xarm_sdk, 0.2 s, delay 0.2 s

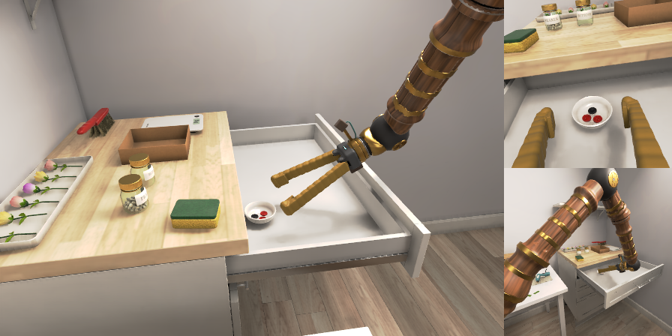R 855 -359 82, 62 62 -48, 71 -70 0, 114. Camera 441 274 571, 56 -68 -47, -79 -61 -4
arm.set_servo_cartesian([854.7, -359.4, 82.5, 179.6, -61.2, 45.5])
arm.set_gripper_position(690)

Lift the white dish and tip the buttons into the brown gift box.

arm.set_servo_cartesian([872.3, -347.1, 64.5, 179.5, -61.1, 45.6])
